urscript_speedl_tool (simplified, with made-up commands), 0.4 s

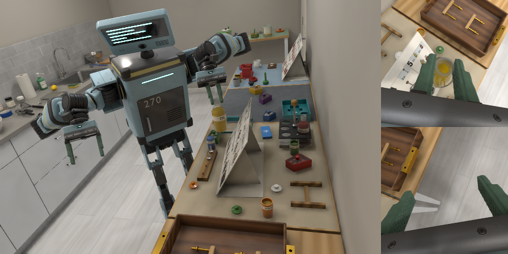R -451 482 844, 16 77 -62, -96 -1 -27, 90. L 26 419 1009, 8 73 -68, -99 1 -11, 24. Base. Camera 1682, -8 45 89, 98 17 0

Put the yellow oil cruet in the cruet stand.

right: speedl(in_tool([0.000, 0.000, 0.000, 0.00, 0.00, 0.00]), a=5)
right: rq_move(47)
left: speedl(in_tool([-0.006, -0.203, -0.097, 0.01, -0.01, -0.01]), a=5)
left: rq_move(218)
set_base([0.000, 0.000, 0.000])
